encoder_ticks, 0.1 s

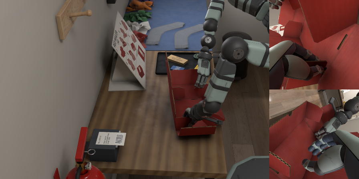R joints 114 43 49 125 20 4 -110, 422 -71 110, 29 2 -96, 2 100 3, 20, tips 13 25 104, 18 56 105, 4 58 105, -10 59 102. L joints 114 3 -10 102 -48 5 -96, 490 128 27, 33 -1 -95, -6 100 -3, 0, tips 12 -34 104, 19 -44 106, 5 -44 105, -11 -43 102. Torso joints 714. Base. Camera 633 1405 1105, 5 -82 -57, -100 -3 -5
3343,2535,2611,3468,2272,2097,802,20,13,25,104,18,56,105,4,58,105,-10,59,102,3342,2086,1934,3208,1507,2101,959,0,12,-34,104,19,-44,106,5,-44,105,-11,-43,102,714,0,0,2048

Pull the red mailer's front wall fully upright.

3356,2624,2566,3532,2253,2125,694,23,12,21,105,18,57,105,4,58,105,-10,58,102,3332,2089,1936,3195,1509,2093,968,0,19,-63,88,16,-27,97,4,-36,101,-10,-37,100,714,0,0,2048
